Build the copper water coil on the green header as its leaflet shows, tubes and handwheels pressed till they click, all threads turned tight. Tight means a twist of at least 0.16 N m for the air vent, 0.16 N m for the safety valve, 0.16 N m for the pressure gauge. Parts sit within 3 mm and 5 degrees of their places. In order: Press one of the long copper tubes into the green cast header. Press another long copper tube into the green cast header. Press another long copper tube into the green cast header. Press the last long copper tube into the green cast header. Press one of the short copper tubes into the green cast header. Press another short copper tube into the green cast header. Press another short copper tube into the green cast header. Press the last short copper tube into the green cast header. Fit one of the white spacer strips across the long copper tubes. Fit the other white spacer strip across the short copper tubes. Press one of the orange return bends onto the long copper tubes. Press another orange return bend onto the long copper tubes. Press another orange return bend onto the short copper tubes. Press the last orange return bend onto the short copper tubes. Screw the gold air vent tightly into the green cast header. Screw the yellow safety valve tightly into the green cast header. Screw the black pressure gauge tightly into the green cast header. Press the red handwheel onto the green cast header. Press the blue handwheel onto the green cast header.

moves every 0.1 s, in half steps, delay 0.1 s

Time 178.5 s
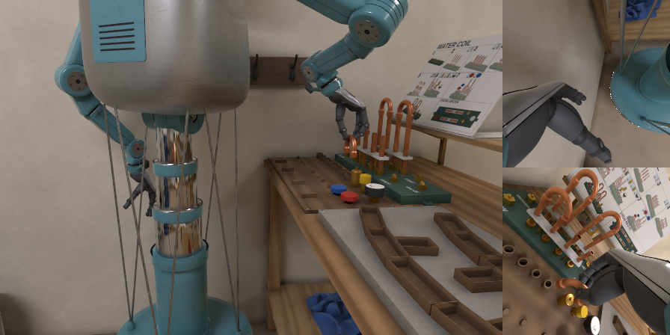C515 R575545504501598483600500507010t515534624i522559625m504559625e565476442 L402620541472585456455448427096t515512623i521394624m504394625e371509516

R571444541
R578454543500498497500
R575464543500496497500
R566474538500496497500
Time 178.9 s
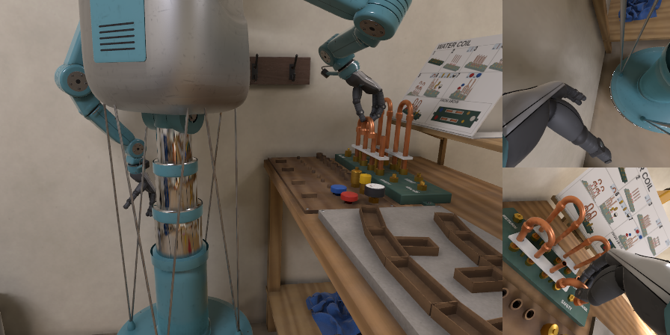C515 R590534512504598482600498509010t515534624i522559625m504559625e569472446 L402620541472585456455448427096t515512623i521394624m504394625e371509516

R548492527
R531506518
R515508508
hold
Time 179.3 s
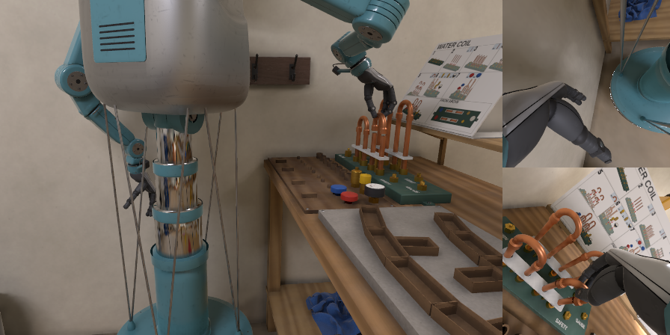C515 R599533518505598482599497510010t515534624i522559625m504559625e569473451 L402620541472585456455448427096t515512623i521394624m504394625e371509516

R500500500502500499500
hold
hold
R500502500
R500504500498498504500
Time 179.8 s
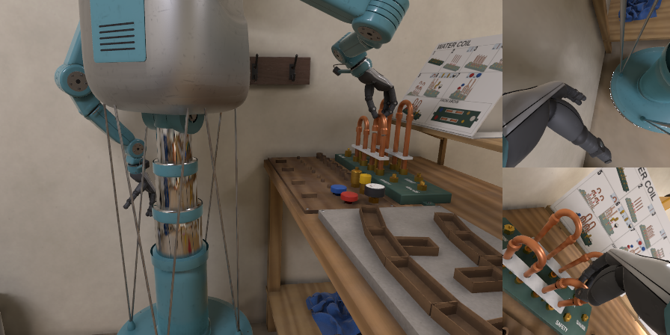C515 R599533518505598483599497510010t515534624i522559625m504559625e569474451 L402620541472585456455448427096t515512623i521394624m504394625e371509516

R501504502
R501504502500500503500
R498508501
R497510500
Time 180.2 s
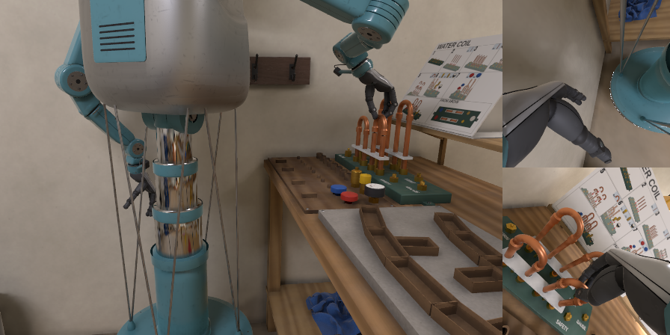C515 R599534518503598482599499511010t515534624i522559625m504559625e569474451 L402620541472585456455448427096t515512623i521394624m504394625e371509516

R500510500
R500510500
R500510500
R500510500e501498502
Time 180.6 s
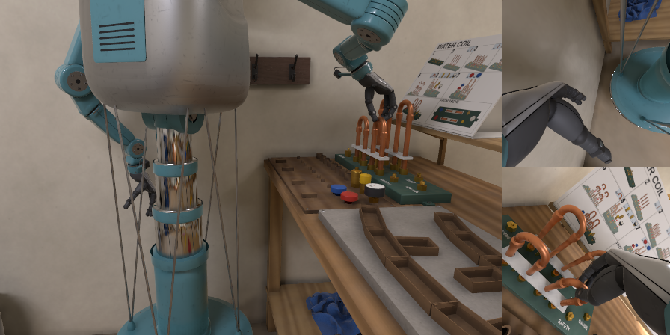C515 R599536518503598482599499511010t515534624i522559625m504559625e569475451 L402620541472585456455448427096t515512623i521394624m504394625e371509516

R500508500
R500508500
R500508500
hold
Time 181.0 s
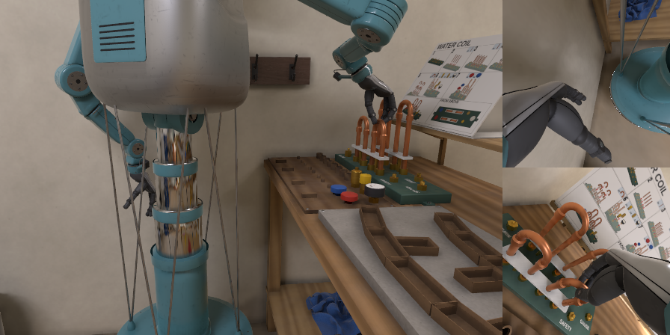C515 R599538518503598482599499511010t515534624i522559625m504559625e569475452 L402620541472585456455448427096t515512623i521394624m504394625e371509516

hold
R500500500t500509497i499494498
R500498500t500503499i500498499m500499499
R500496500t500499500i500501500m500501500
